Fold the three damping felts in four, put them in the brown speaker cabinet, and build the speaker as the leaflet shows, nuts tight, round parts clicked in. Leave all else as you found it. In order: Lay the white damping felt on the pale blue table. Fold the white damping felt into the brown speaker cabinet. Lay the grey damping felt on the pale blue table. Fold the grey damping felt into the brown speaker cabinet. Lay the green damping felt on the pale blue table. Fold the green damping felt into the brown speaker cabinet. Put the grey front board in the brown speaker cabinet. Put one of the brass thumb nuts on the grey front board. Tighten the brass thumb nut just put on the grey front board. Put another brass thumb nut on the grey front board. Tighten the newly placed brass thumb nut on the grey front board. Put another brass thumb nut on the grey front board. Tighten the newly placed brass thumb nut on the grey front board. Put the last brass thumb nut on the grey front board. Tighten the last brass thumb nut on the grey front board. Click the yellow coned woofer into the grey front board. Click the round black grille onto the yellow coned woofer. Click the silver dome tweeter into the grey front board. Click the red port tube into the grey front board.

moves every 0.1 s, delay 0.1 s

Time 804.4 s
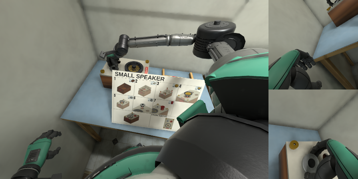C552 R473607380499600500435499576049t515512624i524576625m506577625r490543556l478542550e566539334 L419636275490591540521541411046t515483624i521423625m504423625r487423621l473421609e441588152 E465548

hold
R501514498
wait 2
R500505499t502524496i499488498m500488497
R500507498t500507500i500497500m500496500
R500506497500500500500t500499500i500501500m500501500
R501504497t500499500i500502500m500502500
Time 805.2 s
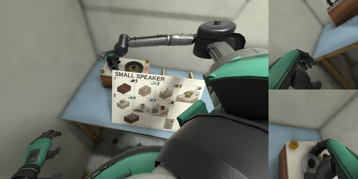C552 R473607380499600500435499576051t515511624i524576625m506577625r490543556l478542550e566539333 L419636275490591540521541411046t515483624i521423625m504423625r487423621l473421609e441588151 E465548

R501503497t500499500i500502500m500502500
Rt500498500i500502500m500502500
Rt500495500i500506500m500506500r500499502l500499501
Rt501495500i499508500m500508500r500498504l500499503
Ri499508500m501508500r500497505l501498506
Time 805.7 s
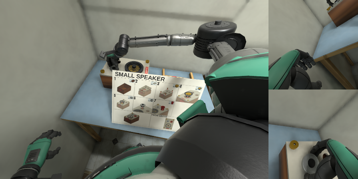C552 R473607379499600500435499576056t514509624i524580625m506580625r490543556l478542551e567539333 L419636275490591540521541411046t515483624i521423625m504423625r487423621l473421609e441588151 E465548

R500501498t501498500i500506500m501506500r500499506l500499504
R500497498t501500500i500501500
R500493499t500504500i500498500m500500501r500500505l501499504
R500491499t500516499i500492500m500492499r500500501l501499502
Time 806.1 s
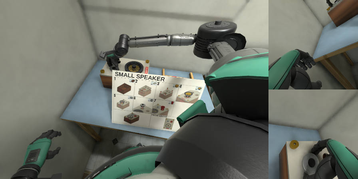C552 R473607379499600500435500576068t515506624i523589625m507589625r490541563l478540556e567539333 L419636275490591540521541411046t515483624i521423625m504423625r487423621l473421609e441588151 E465548

R500493498t501527497i499487500m499486498r500501498l501500499
Rt500501500i500498500m500498500r500500501l500500501
Rt499487501i501505500m500505501
Ri501507500r500500502l500500502
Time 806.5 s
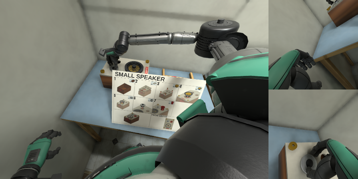C552 R473604379499600500435499576039t516525623i523578625m506579624r490541564l479539557e568538333 L419636275490591540521541411046t515483624i521423625m504423625r487423621l473421609e441588151 E465548

Rt500492500r500500501l500500501
Rt500505500i500496500m500496500
Rt500513500i500490500m500490500
Rt500513500i500488500m500488500
